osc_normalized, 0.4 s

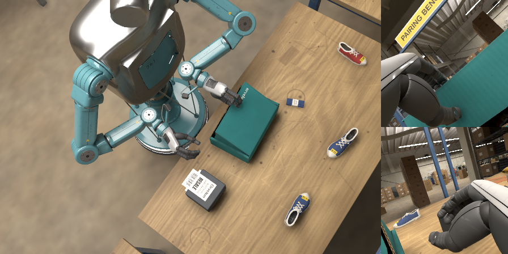R 435 -181 919, 82 43 -38, 55 -78 31, 26, tips 15 26 124, 21 67 125, 4 67 125. L 457 39 949, 73 7 -68, -67 -7 -74, 36, tips 15 -22 124, 21 -73 126, 4 -73 125. Base. Camera 799 -419 2398, -28 19 -94, 80 59 -12

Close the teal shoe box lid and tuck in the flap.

[-0.052, -0.179, 0.027, -0.443, 0.002, 0.076, 0.45, 0.000, 0.000, 0.000, 0.000, 0.000, 0.000, 0.000, 0.000, 0.000, -0.067, -0.007, -0.128, 0.007, -0.066, -0.004, 0.22, 0.003, 0.017, 0.001, 0.000, 0.000, 0.000, -0.002, -0.011, 0.002, 0.000, 0.000, 0.000]
